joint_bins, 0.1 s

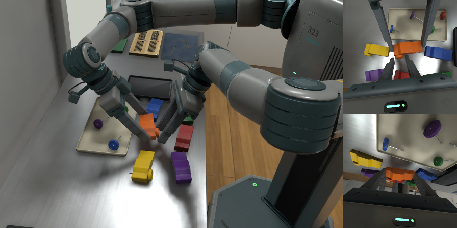R joints 77 40 -78 87 115 -104 75, 535 -213 869, -54 25 -80, -42 -91 0, 99. L joints 97 -1 -104 112 -114 74 -86, 504 -164 866, 37 -18 -91, -42 -91 1, 39. Torso joints 631. Camera 893 416 1491, -46 -64 -62, -85 53 8

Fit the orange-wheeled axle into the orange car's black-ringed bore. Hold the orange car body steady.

128 128 128 128 128 128 128 173 129 129 128 132 128 129 131 79 128
